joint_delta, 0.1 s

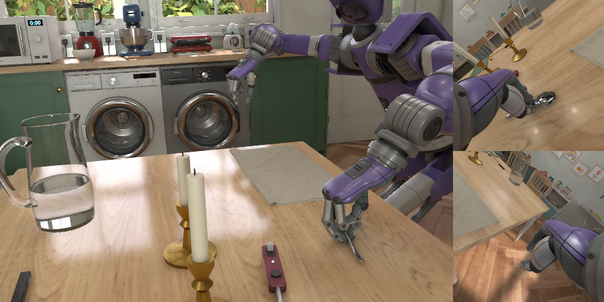R joints 134 60 -87 132 -112 70 -126, 490 -131 118, 3 1 -100, 93 38 3, 15, tips 15 26 125, 15 68 126, 7 44 75, -10 40 66. L joints 81 92 -56 75 110 -44 -25, 483 603 15, 0 0 -100, -100 0 0, 1, tips 15 -35 124, 23 -49 125, 7 -53 125, -10 -40 61. Torso joints 244. Camera 795 1202 375, -17 -94 -30, -98 19 -4

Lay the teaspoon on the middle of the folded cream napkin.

R500500500500500500500501t500500500i500501499m500500499r500500500 L506509512513489484516499t501492498i500499499m500503499r500499499
